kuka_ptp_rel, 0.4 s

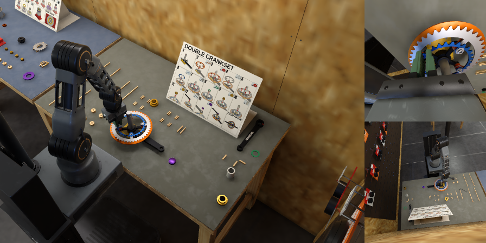R joints -16 21 139 -1 20 -61, 342 78 75, 0 0 -100, 97 -22 0, 8. Torso joints 584. Base. Camera -278 -723 1273, 51 36 -78, 58 -82 0

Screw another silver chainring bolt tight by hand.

PTP_REL {A1 0.11, A2 -0.15, A3 0.31, A4 0.14, A5 -0.40, A6 -4.52}
GRIP(22.5)
